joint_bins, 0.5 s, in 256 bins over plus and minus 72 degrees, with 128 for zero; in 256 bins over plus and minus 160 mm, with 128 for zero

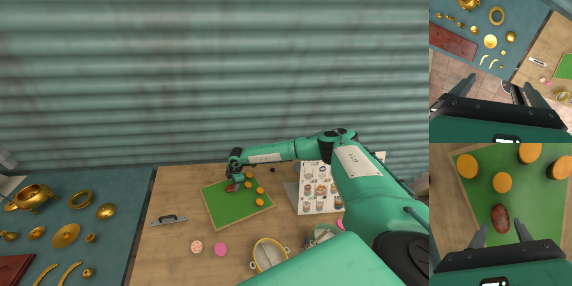R joints 73 45 -108 87 -102 60 137, 588 -303 57, 0 0 -100, -100 1 0, 60. L joints -27 131 26 100 125 -78 26, 548 403 501, 0 0 -100, 0 -100 0, 110. Torso joints 787. Base. Head -20 40. Camera 136 -29 787, 72 -26 -65, -34 -94 0

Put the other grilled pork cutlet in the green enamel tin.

128 126 125 125 129 126 123 140 128 128 128 128 128 128 128 255 129 128 128 128 128 128
